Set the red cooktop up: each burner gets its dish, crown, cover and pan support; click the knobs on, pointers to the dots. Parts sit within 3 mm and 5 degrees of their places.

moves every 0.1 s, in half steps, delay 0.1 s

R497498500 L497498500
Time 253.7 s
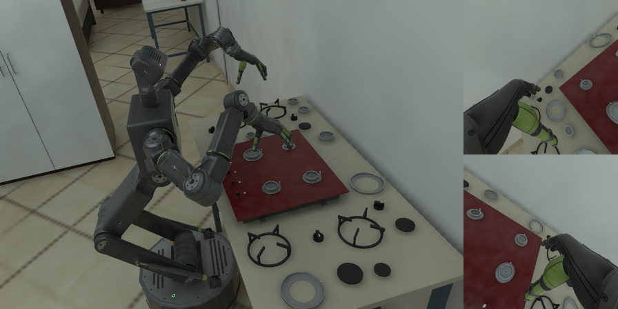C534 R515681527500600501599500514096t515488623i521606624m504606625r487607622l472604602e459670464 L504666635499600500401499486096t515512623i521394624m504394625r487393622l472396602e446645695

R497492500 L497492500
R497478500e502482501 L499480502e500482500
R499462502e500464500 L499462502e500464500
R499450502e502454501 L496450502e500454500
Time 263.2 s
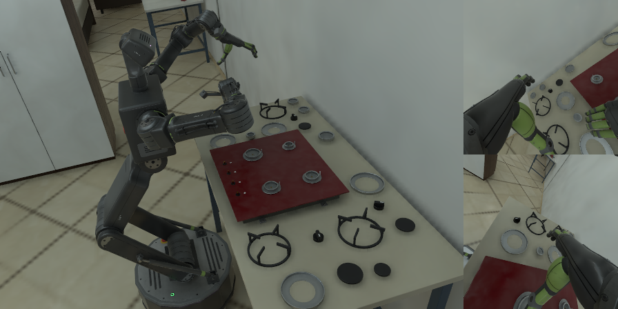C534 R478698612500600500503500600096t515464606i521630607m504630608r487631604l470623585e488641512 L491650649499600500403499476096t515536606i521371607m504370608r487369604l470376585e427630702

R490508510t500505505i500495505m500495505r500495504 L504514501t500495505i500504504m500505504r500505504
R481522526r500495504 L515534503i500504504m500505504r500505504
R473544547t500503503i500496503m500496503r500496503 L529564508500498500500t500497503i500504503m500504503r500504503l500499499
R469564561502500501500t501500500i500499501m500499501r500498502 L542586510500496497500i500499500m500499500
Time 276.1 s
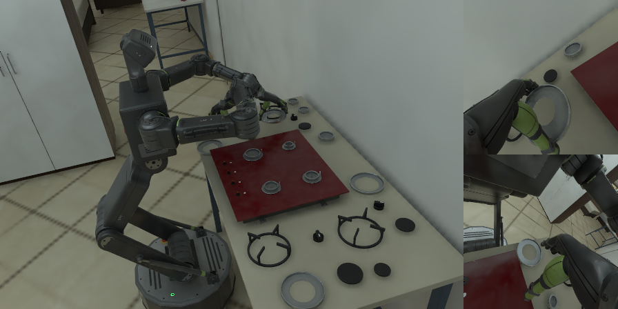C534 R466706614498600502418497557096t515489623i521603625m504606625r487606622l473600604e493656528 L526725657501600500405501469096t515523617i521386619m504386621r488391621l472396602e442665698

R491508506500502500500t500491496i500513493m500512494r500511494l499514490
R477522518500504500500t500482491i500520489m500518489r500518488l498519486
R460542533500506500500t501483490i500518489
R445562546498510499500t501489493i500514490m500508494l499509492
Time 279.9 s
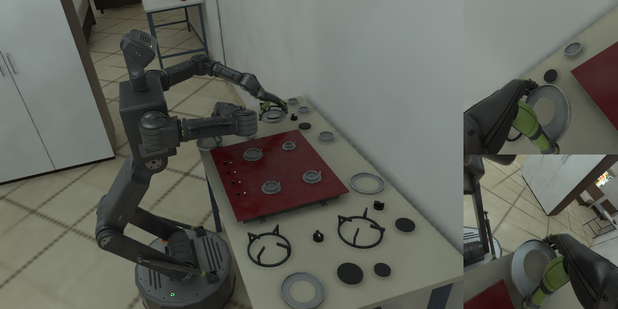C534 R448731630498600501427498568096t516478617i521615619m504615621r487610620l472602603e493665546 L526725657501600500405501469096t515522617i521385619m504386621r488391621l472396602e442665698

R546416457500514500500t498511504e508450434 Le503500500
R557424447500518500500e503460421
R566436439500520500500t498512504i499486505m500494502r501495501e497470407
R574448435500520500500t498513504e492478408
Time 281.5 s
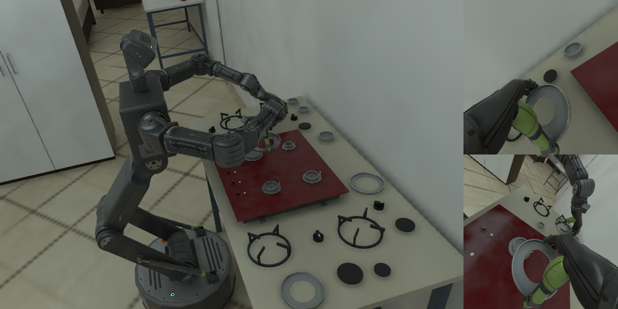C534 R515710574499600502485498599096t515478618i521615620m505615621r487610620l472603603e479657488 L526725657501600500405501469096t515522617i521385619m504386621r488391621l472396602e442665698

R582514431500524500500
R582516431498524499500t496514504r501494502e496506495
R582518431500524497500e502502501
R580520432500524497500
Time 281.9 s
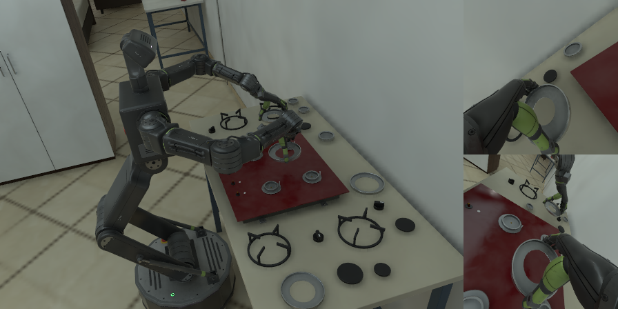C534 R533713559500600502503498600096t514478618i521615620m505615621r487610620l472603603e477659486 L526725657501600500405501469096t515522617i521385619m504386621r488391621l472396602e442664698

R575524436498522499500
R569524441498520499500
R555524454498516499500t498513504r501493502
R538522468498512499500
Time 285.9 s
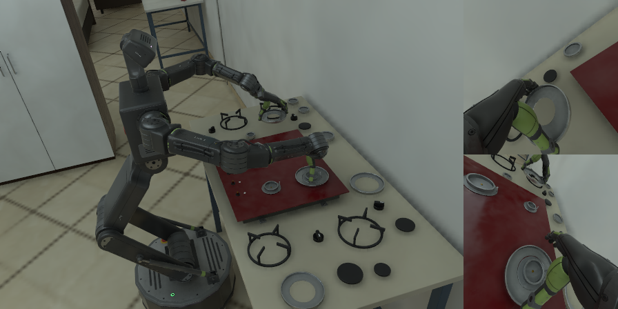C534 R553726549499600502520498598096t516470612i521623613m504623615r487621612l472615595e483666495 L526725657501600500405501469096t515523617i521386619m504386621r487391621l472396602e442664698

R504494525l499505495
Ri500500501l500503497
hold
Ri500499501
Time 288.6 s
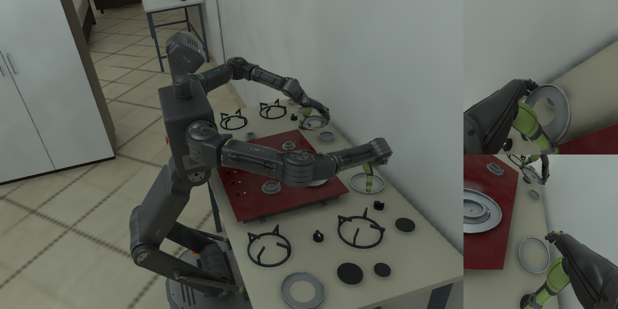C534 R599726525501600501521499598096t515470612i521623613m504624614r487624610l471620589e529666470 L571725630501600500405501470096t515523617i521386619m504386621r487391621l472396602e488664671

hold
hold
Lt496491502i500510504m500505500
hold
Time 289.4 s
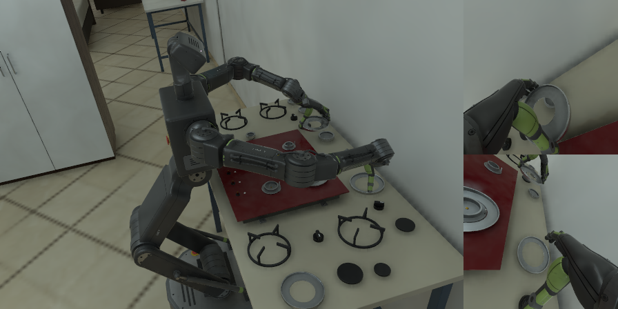C534 R601727528500600502521498598096t515470612i521623613m504624614r487624610l471620589e531667472 L568724626501600500405501469096t515522617i521385619m504385620r487391621l472396602e488664672

R517522562 L429480442
R515524555 L419482435e505488496
R509520539 L417486431
R504510518 L415490430
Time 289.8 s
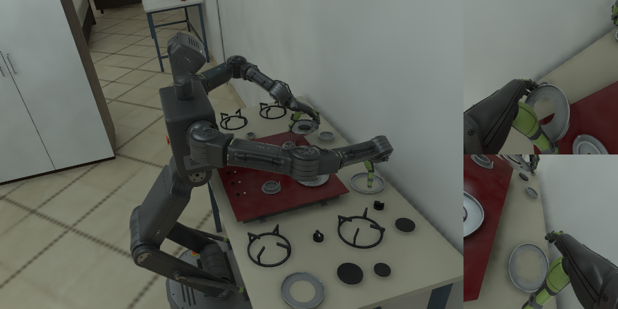C534 R604732539500600501521499598096t515470612i521623613m504624614r487624610l471620589e535671483 L552720613502600500405502469096t515522617i521385619m504385620r487391621l472396602e488662672

L420496433500500500500
L437506447
L455512463
R496498502 L477508481
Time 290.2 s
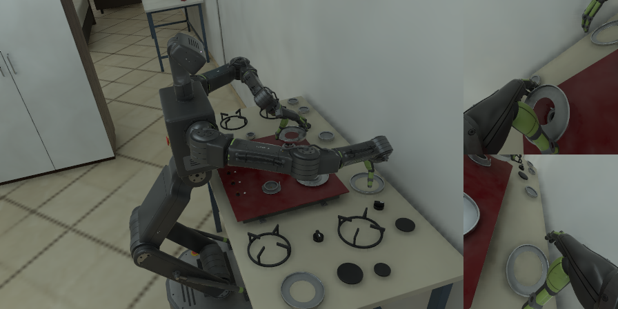C534 R604733540500600502521498598096t515470612i521623613m504624614r487624610l471620589e535671484 L539721602502600500405502469096t515522617i521385619m504385620r487391621l472396602e492664668

R496498502 L492502494i498511504m501506502
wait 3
L497498500
hold
L496500502
hold
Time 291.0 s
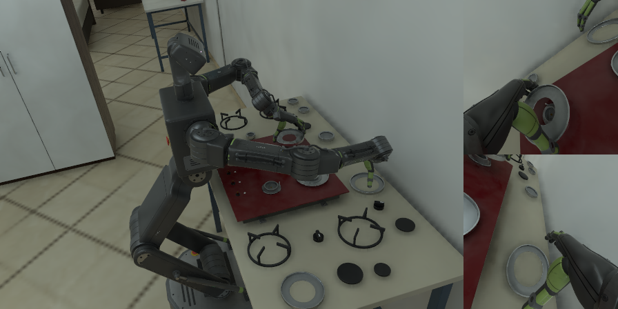C534 R604733540500600502521498598096t515470612i521623613m504624614r487624610l471620589e535671484 L538722601502600500405502469096t515522617i521385619m504385621r487391621l472396602e492665667

hold
hold
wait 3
R499522504 L496512499e502498497
R500546507500500503500 L494526498e502508497
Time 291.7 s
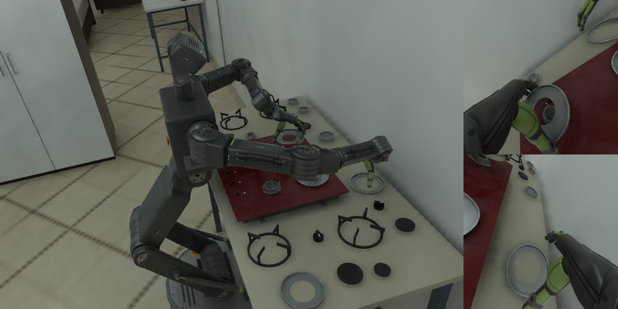C534 R604735540500600502521498598096t515470612i521623613m504624614r487624610l471620589e535672485 L537723601502600500405502469096t515522617i521385619m504385621r487391621l472396602e492665667

R498550506 L496530499
R499536502 L498528503
R497522500 L497524500
R497512500t500505503i500493505m500495504r500496504l501494506 L497522500
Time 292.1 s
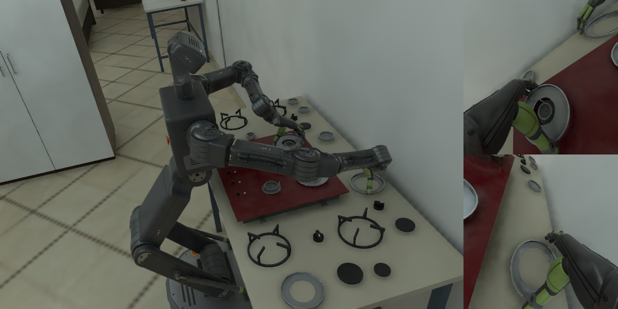C534 R605744541499600502521498598096t515470612i521623613m504624614r487624610l471620589e535677489 L537729601502600500405502469096t515522617i521385619m504385621r487391621l472396602e492668667

R497508500t500511507i500487509m500489509r500490508l501489510 L497518500
Rt500512507i500487508m500489508r500489508l501488510 L499512502
Rt500505503i500489506m500488507r500488508l500489508 L499504502
R497500498t501498498i500496501m499499499r500494504l500497502
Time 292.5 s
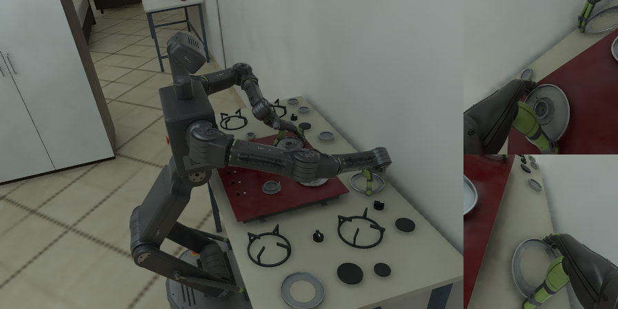C534 R605744541499600503521498598096t514475616i521615619m504617621r487613619l472607600e535678490 L537732601502600500405502469096t515522617i521385619m504385621r487391621l472396602e492670667

R497502498t501502500i499494502m500499499
Ri499497501m500500498 L498498499
R497502498t500508504i499494503m500496502r500497501l500498502
Rt499506503i500492504
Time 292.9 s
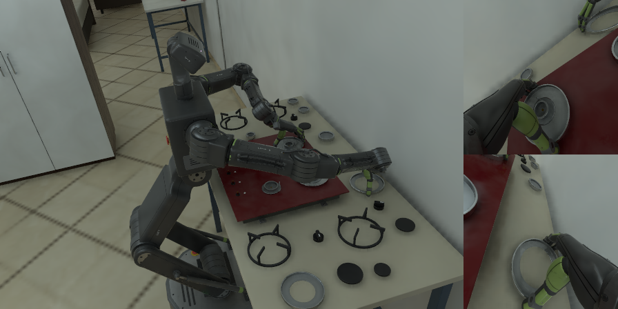C534 R605745541499600502521498598096t516476616i521616619m504616619r487610620l472607600e535678490 L537733601502600500405502469096t515522617i521385619m504385621r487391621l472396602e492670666

Rt499506502i500490504m500495502
Rt498506502i500489504r501496501
R496502499 Lt500493503i499508503m501505501r501506502
R496492499t497507502i500487505m500495502r501495501 Lt499498501i500502501m500502500r500502501l500499500
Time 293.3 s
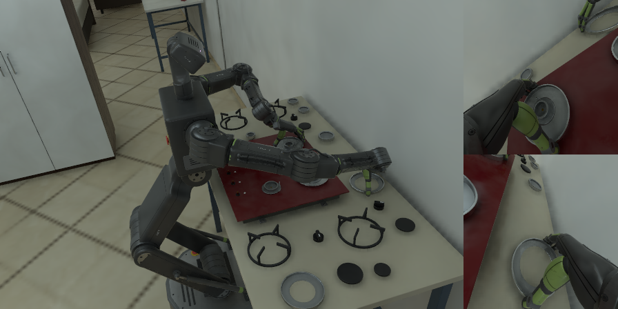C534 R605744541499600502521498598096t516478617i521616619m504616620r487609621l472603603e535678490 L537733601502600500405502469096t515523617i521385619m504385621r487391621l472396602e492670666

R494478498 L497494500t500501499i500499499m500499499r500499499
R487454505500498500500t498509503i499486505e500470480 L497484500t504503498i500497498m500496498r500497498l500497498
R475436511500496500500t498510503m501495501e496458468 L498474503500498500500t501505497i500495496m500495496r500495497l500495497
R450428521500494500500t498511504i499485505e493454455 L504466522500494500500t497508494i500491493m500491493r501488491l499484487
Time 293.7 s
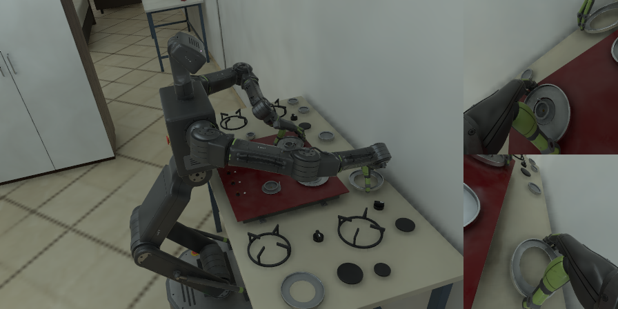C534 R602736542499600502519498598096t515478618i521615619m504615621r487609620l472603603e535672484 L537730601502600500405501469096t519526615i521382617m504382618r487388619l472393600e492669667

R428430532500492500500t498512504 L512462545500490500500t497502500i500503502m500504503r500500499l500499500
R412438540500488500500 L521468574500486500500t498488507i500513508m500511508r500513505l500514509
R400450547500486500500 L529482597500480500500t500488507i500514509r500511507l500511508
R394460552500486500500e489466470 L534488610500478500500t500488505i500513507m500514505r500509504l500510506e453486542
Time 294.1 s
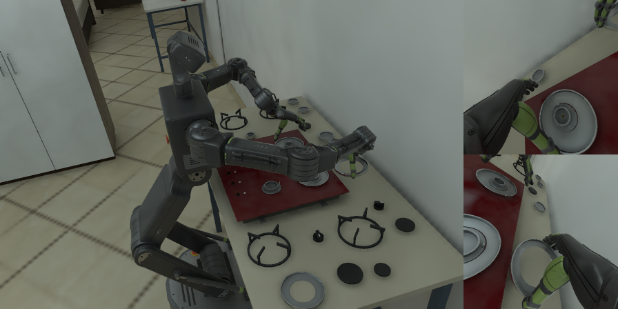C534 R585724550500600502511498599096t515478618i522615619m505615621r487609620l472603603e531663473 L542724615501600500409501459096t515521619i521389621m504388623r487393620l472399604e485665674

R391468552500484500500 L535492616500476500500t500483505i500512504m500514502r500511501l501510504e456488535
R390476551499484502500 L535494616500476500500t500488504i500512502m500512501r500513500l500505502e460494528
R390480551500484503500 L535496616500476500500t500492503i500510501m500513500r500512500l500503501e467494523
R390488551502484501500 L535498616500476500500t500497501i500506500m500505500r500505500l500502501
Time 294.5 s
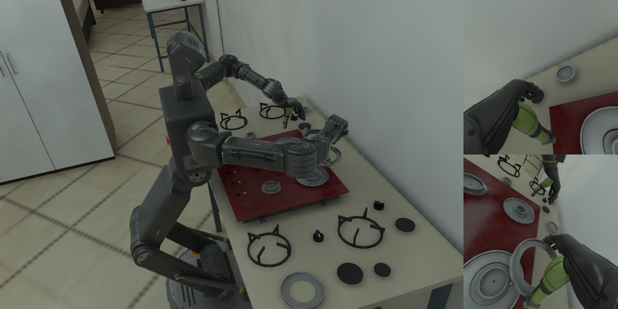C534 R562718561500600501500499600096t515478618i522615619m505615621r487609620l472603603e530657470 L550723641500600500418501443088t515507624i521404625m504404625r488406621l472406607e476663681

R389492549500484500500 L536500614500474500500t500496500i500506500m500505500r500504500
R390492551500484500500t497512503i499484506r501494502e509476521 L536502614501474498500t500494500i500505500m500503500
R390496551500486500500 L536504614501476498500t500495500
R391498550500486500500 L536506614500476500500t500494500
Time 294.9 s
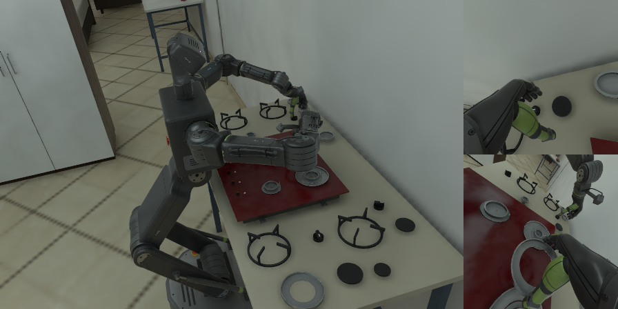C534 R538717572500600501489499599096t515478618i522615620m505615621r487609620l472603603e531653475 L558724666500600500430500429076t515501624i521410625m504410625r488410621l473408608e472663683

R389502549502484501500 L535508613500476500500t500497500
R391504550502484501500 L534510608501478498500t500495500i500504500m500502500e521504488
R392508548499484502500t496511503r501493502 L532512599501478498500t500499500i500501500m500501500
R396512546500486500500 L526514577501482498500t500492500i500504500m500502500
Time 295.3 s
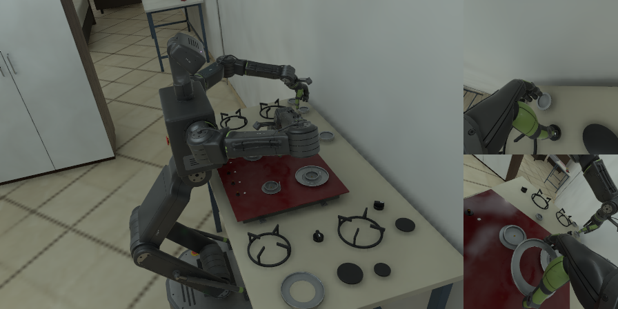C534 R515718583500600501477499597096t515478618i522615620m505615621r487609621l472603603e536650487 L566727690500600500443500418070t515496624i521412625m504411625r488410621l473408608e476665681

R402516541500488500500 L518520554502488501500t500499500i500498500m500499500
R421518532502490501500e510508571 L509512526503494500500
R444518524502492501500 Lt500503500m500499500
R470512511
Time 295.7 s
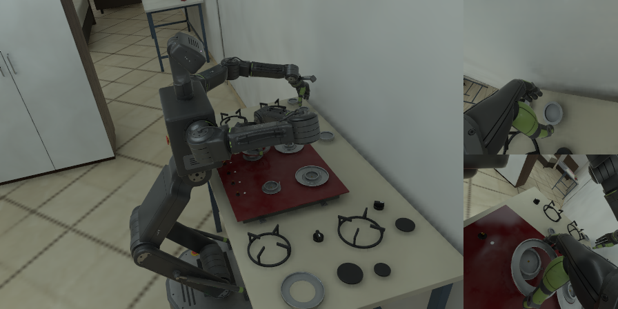C534 R498722591500600501469499595096t514478618i522615620m505615621r487609621l472603603e538651502 L569730698500600500448500415069t515495624i521411625m504411625r488410621l473408608e479666679

Rt498510503r501492502
L500496497
R500496497
hold
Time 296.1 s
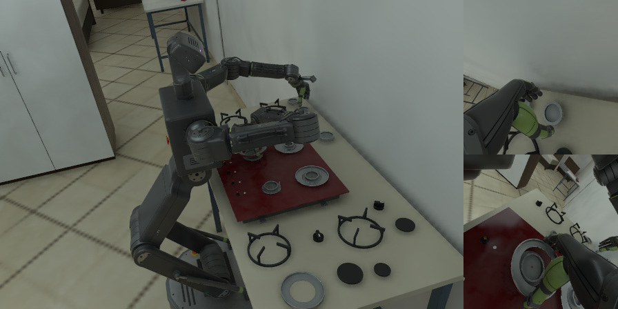C534 R497723592499600501469499595096t515478618i522615620m505615621r487609621l472603603e538652503 L569730698500600501448501415070t515495624i521411625m504411625r488410621l473408608e479666678

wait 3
L498496496
R499500494 L499494494
hold
hold
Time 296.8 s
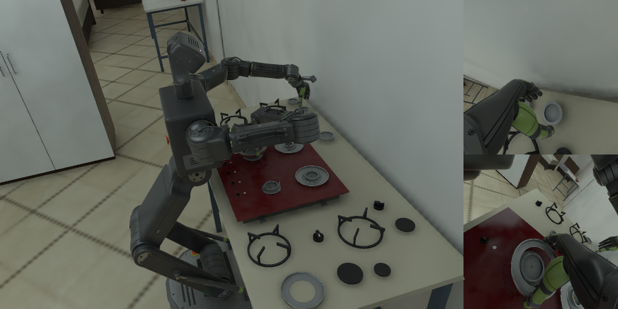C534 R497723591499600501469499595096t515478618i522615620m505615621r487609621l472603603e538652503 L569730697500600501448501415070t515495624i521411625m504411625r488410621l473408608e479666678

hold
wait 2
Rt498510502i498484505m501496500r500492503
hold
hold
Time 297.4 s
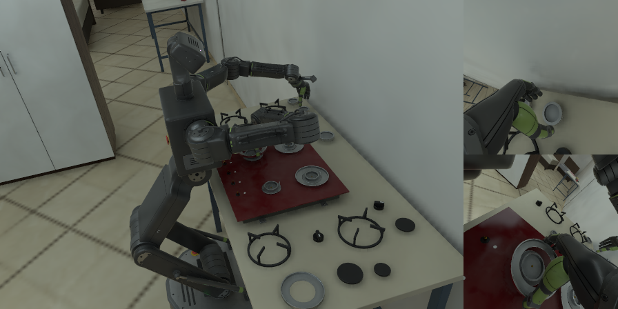C534 R497723591499600501469499595096t515478617i521615620m505614620r487609621l472603603e538652503 L569730697500600501448501415070t515495624i521411625m504411625r488410621l473408608e479666678

Rr501490502
L500502497
R500504500500500503500 L501522498497500500500
R500512503501500506500 L501542498
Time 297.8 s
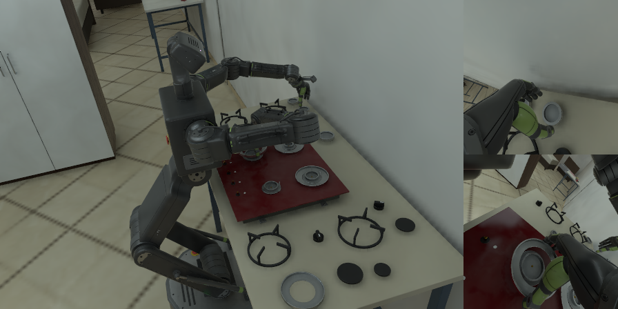C534 R497724591499600501469498595096t516478617i521615620m505614620r487608621l472603603e538653503 L569732697500600500448500415070t515495624i521411625m504411625r488410621l473408608e480667678

R500520503t496509503r501492502 L501546498
R498526499 L501536498
R497526498 L498522499
R497522498 L497512498t500494500i500506500m500506500r500507500l500506501
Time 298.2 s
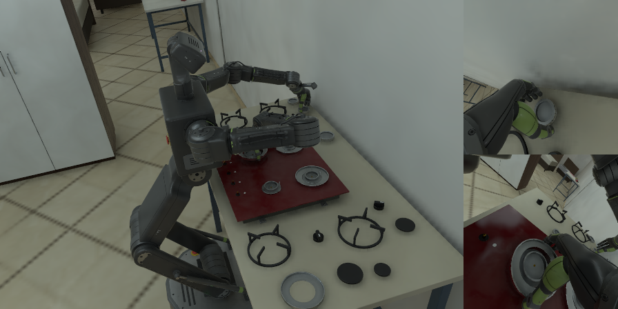C534 R497729592497600501469498595096t515477617i521614620m505614620r487608621l472603603e539657503 L570740698500600499448499415070t515495624i521411625m504411625r488410621l473408608e481672676

R497516498 L498506496t500488500i500512500m500512500r500513500l500514501
R497512498 L498502496t500488500i500512500m500512500r500512500l500513501
Lt500500499i500502500m500503500r500505500l500504500
R500500497 L498496499t500494500i500501500m500499500
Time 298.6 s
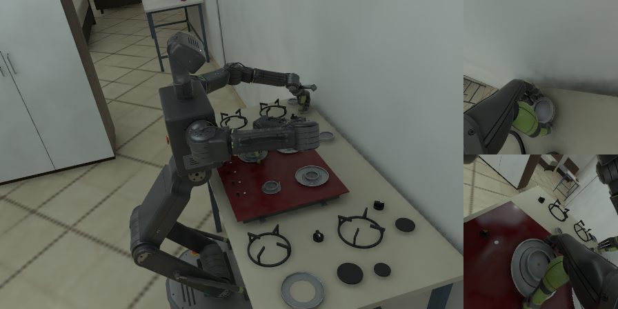C534 R497732592497600502469497595096t515477617i521614620m505614620r487608621l472603603e539660504 L569742697500600499448499415055t515489624i521419626m504419625r488422621l473422610e481672676

Lt501486499i500504500m500500499
Lt501481498i500507499m500503499
Li500508499m500505499
Lt501482498i500513499m500509499r500503500l500503500
hold
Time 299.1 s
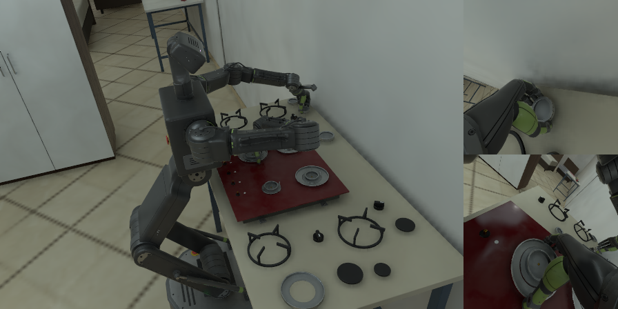C534 R497732592497600502469497595096t515477617i521614620m505614620r487608621l472603603e539660504 L569742698500600499448499415053t516486624i521419626m504418625r488423621l473421609e481672676

Li499513499l500503500
Rt500508503i499489504m500498501r501494502 L498494496t500482497i499511499
R498498499t499502501i500496501m500499500r500498501l500501500 L497486493500502500500
R498494499t500499499i500501499m500501499r500501499 L497474488500504500500
R498484499t499497498i500503498m500503497r500503498l500502499 L496466468500510500500
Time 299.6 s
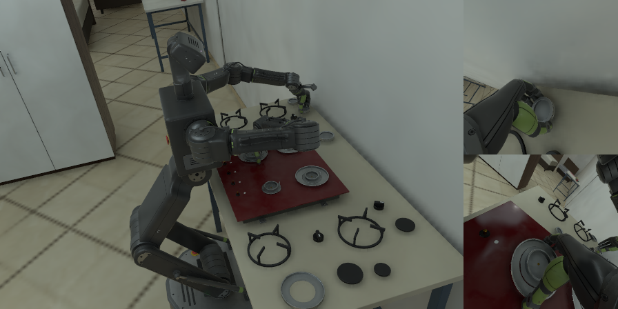C534 R497732592497600502469498595096t516475617i521615619m505615620r487609621l472603603e539659504 L569739696500600499446499416053t515487624i521419626m504418625r488425621l473423609e481671677

R499474494t504495496i500505497m500505496r500505497l500504497 L492462443500520500500
R512468477500506500500t498492494i500511492m500510493r501512491l499515488 L488462417500528500500e481476516
R528468454500512500500t499496496i500507494m500506496r501509493 L487464402502534501500e483476513
R546476429500518500500t498499499i500503497r500510493l499510491e484474410 L485468386502540501500e490484507
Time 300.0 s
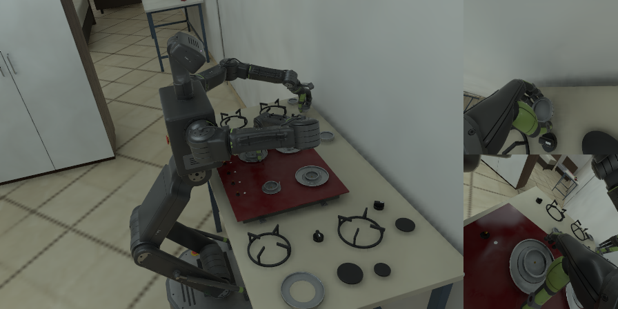C534 R500726588497600502473498596096t515468611i521624613m505623613r487619614l472615595e538655497 L567732681500600500431499427053t515487624i521419626m504418625r488425621l473423609e477667680

R557486410500524500500m499500500l500505495e471480389 L486472379500542500500e493488503
R560490398500526500500t500501501r500504498l499504496 L487474377500542500500e500492500
R560494393500526500500l499504496 L486478379500544500500e508490496
R556496390498526499500 L486480379499544502500
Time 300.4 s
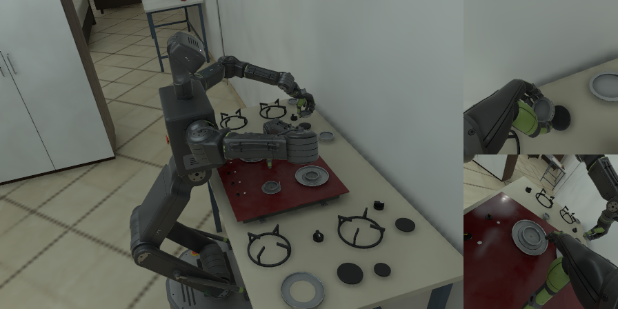C534 R513724566498600503491497600096t515470612i521624612m504623613r487624610l471619590e529652470 L565727655500600500412500453053t515487624i521419626m504418625r488425621l473423609e476664681

R551498387498526499500 L483480380499542502500
R548498384498526499500 L484480378500542500500
R544500384500524500500 L486484379500544500500
R541502381498524499500 L486486379499544502500e537490472
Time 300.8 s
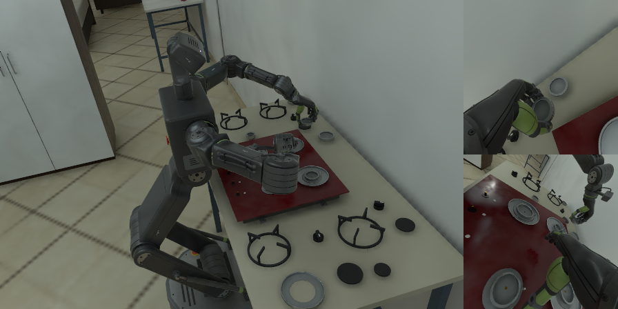C534 R524724541499600503510497599096t515470612i521624612m504623613r487624610l471619590e508656445 L561723628499600501401499484053t515487624i521419626m504418625r488425621l473423609e482664677

R537502379498526499500 L484486381497542500500e539488469
R530502379498524499500 L484484381498542499500
R526502378498524499500 L483486382500544500500
R521502377498524499500 L484488381500544500500
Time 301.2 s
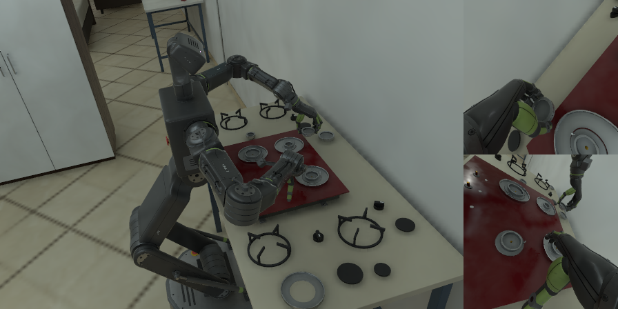C534 R532724515500600503529497596096t515470612i521624613m504623613r487624610l471619590e481664431 L558721602499600501401499516053t515487624i521419626m504418625r488425621l473423609e490662669

R517504377498524499500 L486490382498542499500e547496448
R511504378498524499500e403536492 L484490381498542499500e545492441
R507504377497524500500e411538498 L483490382500544500500
R500506377499524502500e422528503 L483492382500544500500
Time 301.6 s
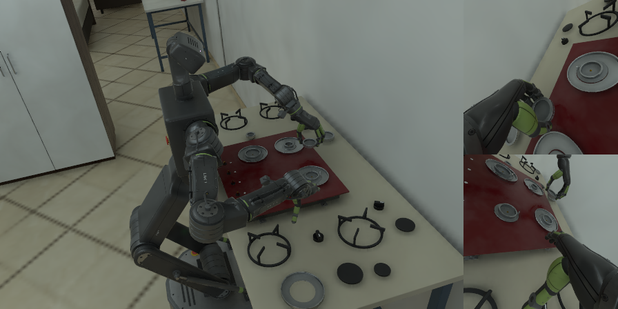C534 R535726487501600503546497589096t515470612i521624613m504623613r487624610l471619590e460671429 L555719576499600501412499547053t515487624i521419626m504418625r488425621l473423609e500661656

R495506376499524502500e429522506 L485492384498542499500
R492506377498524499500e437520509 L485494386498540499500
R487506377498524499500e446516510 L484500395500538500500
R480508377497524500500e453514511 L487504415500532500500
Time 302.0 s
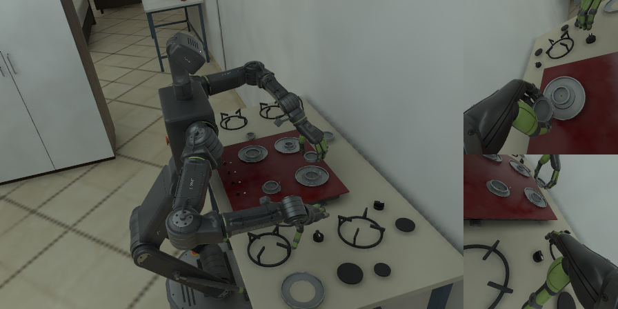C534 R533728460501600503561497579096t515470612i521624613m504623613r487624610l471619590e446676430 L552718551499600501430499572053t515487624i521419626m504418625r488425621l473423609e508661640

R476510379497524500500e460514511 L490508439498522499500
R473512387497524500500e469510510 L495506469497512500500
R471512396498522499500e477508508 L497500493
R473514417498518499500e483508507
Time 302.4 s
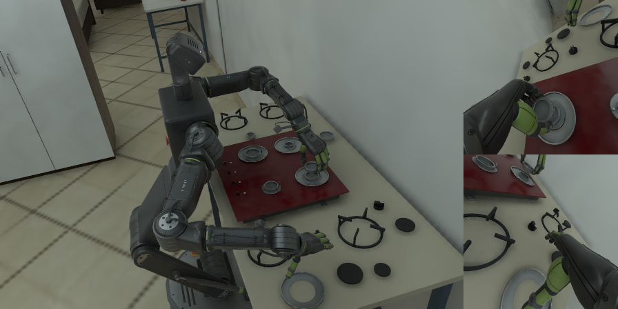C534 R527730435502600502574498567096t515470612i521624613m504623613r487624610l471619590e438678433 L551720542499600500439499579053t515487624i521419626m504418625r488425621l473423609e510663633

R479514440497514500500e489506505
R488510469499508502500
hold
hold
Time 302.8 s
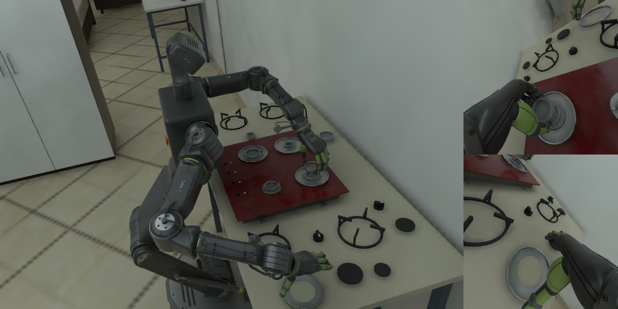C534 R524733426501600501578498562096t515470612i521624613m504623613r487624610l471619590e437679433 L551720542499600500438500579053t515487624i521419626m504418625r488425621l473423609e510663634

hold
hold
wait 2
R498496503 L498498503
R498496506 L498498506
